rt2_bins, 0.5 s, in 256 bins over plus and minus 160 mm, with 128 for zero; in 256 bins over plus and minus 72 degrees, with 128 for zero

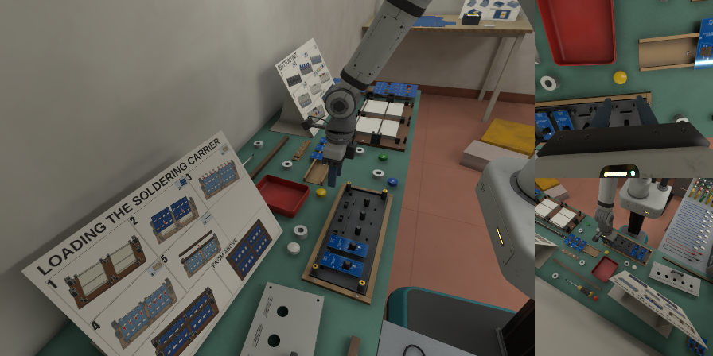R 515 -33 876, 0 0 -100, -12 -99 0, 44. Base. Camera 451 613 1370, 30 -73 -61, -94 -33 -6

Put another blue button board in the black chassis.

0 160 37 128 128 128 128 153 128 128 128
